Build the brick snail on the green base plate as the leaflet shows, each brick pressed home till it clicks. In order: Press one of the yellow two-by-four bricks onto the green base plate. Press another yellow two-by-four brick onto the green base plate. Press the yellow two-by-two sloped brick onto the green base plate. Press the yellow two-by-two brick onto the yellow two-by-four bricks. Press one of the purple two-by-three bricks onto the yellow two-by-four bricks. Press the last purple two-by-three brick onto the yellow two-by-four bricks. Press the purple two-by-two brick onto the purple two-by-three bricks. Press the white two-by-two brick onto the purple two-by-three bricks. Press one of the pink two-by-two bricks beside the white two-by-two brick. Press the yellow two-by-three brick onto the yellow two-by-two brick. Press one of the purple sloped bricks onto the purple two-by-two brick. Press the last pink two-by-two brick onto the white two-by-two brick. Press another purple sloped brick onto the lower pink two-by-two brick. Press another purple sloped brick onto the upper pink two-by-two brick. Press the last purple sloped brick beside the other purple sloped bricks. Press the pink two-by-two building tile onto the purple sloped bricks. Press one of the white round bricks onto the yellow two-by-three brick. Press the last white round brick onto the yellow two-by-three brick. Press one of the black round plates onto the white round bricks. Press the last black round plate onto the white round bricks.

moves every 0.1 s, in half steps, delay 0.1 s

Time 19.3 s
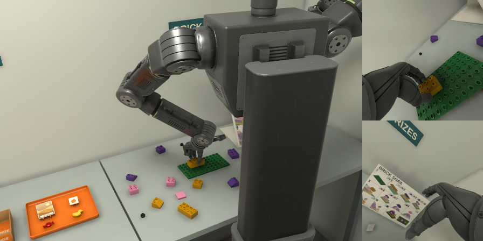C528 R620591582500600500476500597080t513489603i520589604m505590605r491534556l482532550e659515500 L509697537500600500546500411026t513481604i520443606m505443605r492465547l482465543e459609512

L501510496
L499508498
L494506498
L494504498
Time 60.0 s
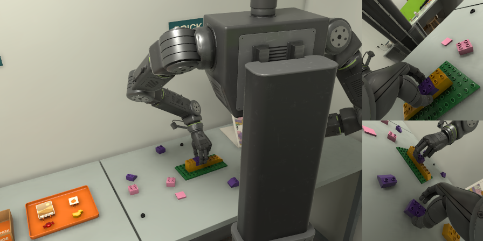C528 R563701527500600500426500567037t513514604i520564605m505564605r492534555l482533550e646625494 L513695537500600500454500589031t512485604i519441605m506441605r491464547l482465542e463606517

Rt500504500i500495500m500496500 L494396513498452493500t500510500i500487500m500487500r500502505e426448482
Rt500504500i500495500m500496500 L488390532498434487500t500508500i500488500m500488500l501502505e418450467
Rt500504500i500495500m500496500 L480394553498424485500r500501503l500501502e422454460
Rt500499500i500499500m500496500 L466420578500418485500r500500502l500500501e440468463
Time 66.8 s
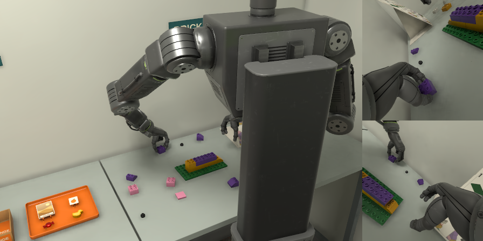C528 R550678556495600496450501587054t512506604i520573605m506573605r492535553l482533548e632632505 L472702570500600500419500442029t512484604i520443606m505441605r492466555l482467550e451611503

R636490553504488499500r500500502e619420529 L508476494500508500500t503470490i499512496m499514495
R637490551505486497500l500500501 L520450489500520500500t503469488i498514495m499514494r500500497l501500498
R638492547506486495500r500499501l500500501 L537424480500544500500t503469489i498516495m499516494l501499498
R639492544506486493500 L553412470500566500500t503470489i498517495r500500498e466446511
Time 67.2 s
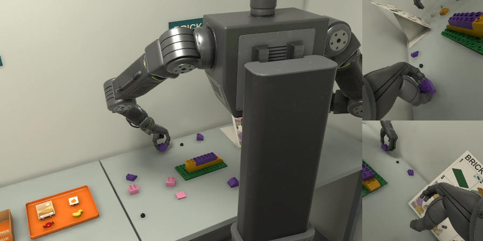C528 R570677564496600498445500583054t512506604i520573605m506573605r492535555l482533549e647622508 L473698570500600500415500447026t513480604i519442605m505442605r492466553l482467548e449609502

R640496540506488495500 L570410462500582500500r500500498l500500498
R641502532506488495500 L582418458500590500500t503469488i499516495r500500498l500500498
R639518516503490497500 L594444451498592499500
R629536503501490496500 L603470447498594499500r500500498l500500498
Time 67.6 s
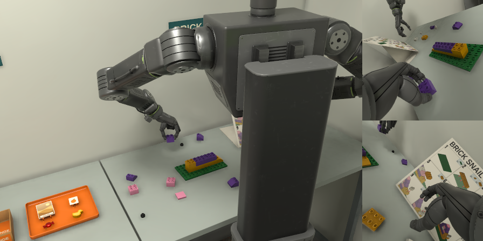C528 R593677571498600501439499579054t512506604i520573605m506573605r492534555l482533549e662606511 L485684564500600501401500488026t513481604i520443605m504443605r492467551l482466545e444600504

R600562494499492498500 L609498443498594499500e555508554
R567582491499492498500 L611516443498594499500e570516559
R535584494 L611524443500594500500r500499498l500499499e582518562
R514572496 L609522443500592500500
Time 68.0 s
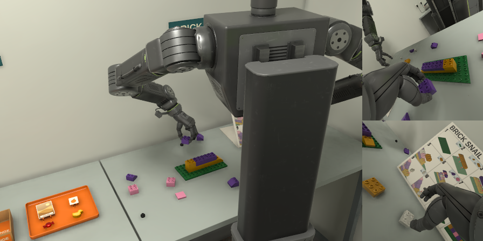C528 R609687571499600500435499576054t512506604i520573605m506573605r492534555l482533549e666597511 L503684556500600501409500541026t513481604i520443605m504443605r492467549l482466544e451600512

R503544497500498500500 L603512447500588500500
R499522496 L596506449500580500500
L577508458498564499500
L558512467500548500500e566504532
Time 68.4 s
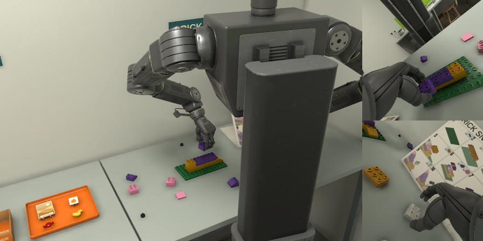C528 R610695571499600500434500575054t512506604i520573605m506573605r492534555l482533549e664602512 L521686547500600501442500582026t513481604i520443605m504443605r492466548l482465543e467604522

L533512481500528500500r500499499
L516506490500514500500
hold
hold
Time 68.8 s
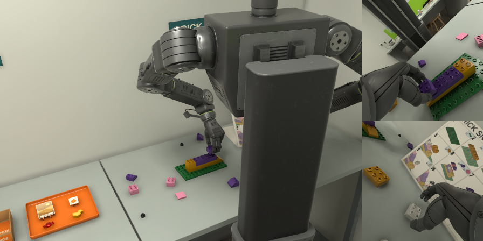C528 R610695571499600500434500575054t512506604i520573605m506573605r492534555l482533549e663602512 L526688545500600500453500588026t513481604i520443605m504443605r492465547l482465543e473604524

L499498498
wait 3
R497498497 L497500497
hold
hold
